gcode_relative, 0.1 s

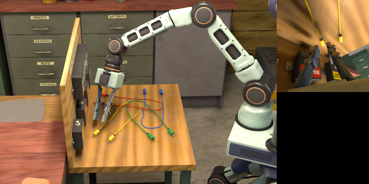R 590 251 68, 5 50 -87, -99 11 0, 25. Base. Camera -93 1516 1043, 33 -79 -52, -92 -38 0

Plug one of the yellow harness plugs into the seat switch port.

G4 P0
